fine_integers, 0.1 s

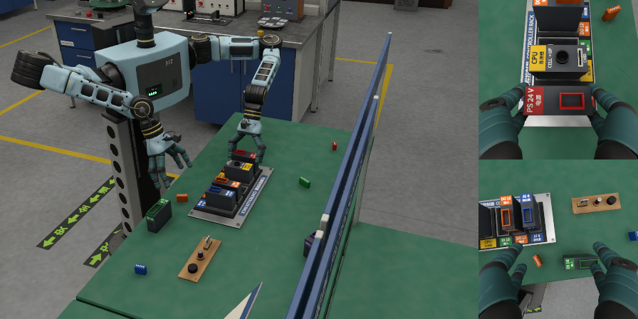R 449 -237 158, 39 11 -91, 26 -96 0, 102, tips 19 -60 131, 19 59 131, -19 59 131, -19 -59 131. L 454 78 75, 18 -44 -88, -93 -37 0, 83, tips 19 49 131, 19 -50 132, -19 -50 132, -19 49 132. Base. Camera 1375 -932 939, -58 61 -54, 73 68 -1
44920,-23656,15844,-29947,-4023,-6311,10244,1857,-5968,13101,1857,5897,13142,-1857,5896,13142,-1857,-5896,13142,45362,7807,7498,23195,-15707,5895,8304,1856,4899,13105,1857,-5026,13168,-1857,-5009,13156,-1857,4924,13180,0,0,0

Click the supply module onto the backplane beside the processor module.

44965,-23640,15837,-29941,-4019,-6304,10267,1857,-5931,13160,1857,5934,13132,-1857,5934,13132,-1857,-5934,13132,45325,7835,6836,23210,-15709,5847,6856,1848,1636,12797,1857,-166,12327,-1857,-142,12315,-1857,244,12374,8,-8,1
